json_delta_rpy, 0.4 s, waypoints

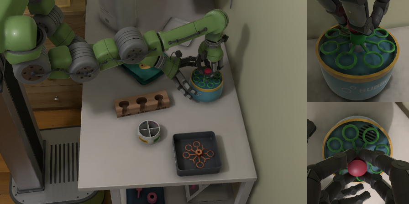R 704 -72 114, 0 0 -100, 63 -78 0, 2, tips 19 -9 146, 18 9 146, -18 9 147, -18 -10 146. L 667 -60 61, 86 -31 -40, -33 -94 0, 126, tips 18 88 138, 18 -87 138, -18 -88 138, -18 88 138. Base. Camera 338 -1174 1350, 8 62 -78, 99 -13 1

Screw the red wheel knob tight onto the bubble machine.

{"right": {"position": {"x": -0.1, "y": -0.5, "z": -1.2}, "rotation": {"roll": 0.0, "pitch": 0.0, "yaw": -29.2}, "thumb": {"thumb_x": -0.6, "thumb_y": 0.6, "thumb_z": 0.4}, "index": {"index_x": 0.0, "index_y": 0.0, "index_z": 0.5}, "middle": {"middle_x": 0.0, "middle_y": 0.2, "middle_z": 0.1}, "ring": {"ring_x": 0.0, "ring_y": 0.2, "ring_z": -0.1}}, "left": {"position": {"x": 24.6, "y": -8.3, "z": -9.3}, "rotation": {"roll": -1.3, "pitch": -3.3, "yaw": 0.0}, "thumb": {"thumb_x": 0.0, "thumb_y": 0.3, "thumb_z": 0.1}, "index": {"index_x": 0.0, "index_y": -0.3, "index_z": -0.2}, "middle": {"middle_x": 0.0, "middle_y": 0.2, "middle_z": -0.4}, "ring": {"ring_x": 0.0, "ring_y": -0.3, "ring_z": -0.4}}}
